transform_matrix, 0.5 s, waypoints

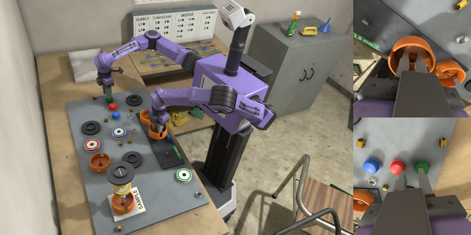R 474 -468 97, -1 1 -100, 3 -100 -1, 29. L 383 -93 88, 0 1 -100, 21 -98 -1, 17. Base. Camera 951 681 1078, -48 -55 -68, -80 59 9
right matrix: 0.999 0.033 -0.012 0.474 0.034 -0.999 0.011 -0.468 -0.012 -0.012 -1.000 0.097; gripper: 0.029
left matrix: 0.978 0.209 0.000 0.383 0.209 -0.978 0.008 -0.093 0.002 -0.008 -1.000 0.088; gripper: 0.017
base: 0.000 0.000 0.000

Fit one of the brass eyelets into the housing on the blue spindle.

right matrix: 0.998 0.068 0.001 0.520 0.068 -0.998 0.000 -0.552 0.001 0.000 -1.000 0.054
left matrix: 0.975 0.220 0.004 0.378 0.220 -0.975 0.000 -0.105 0.004 0.001 -1.000 0.074; gripper: 0.000
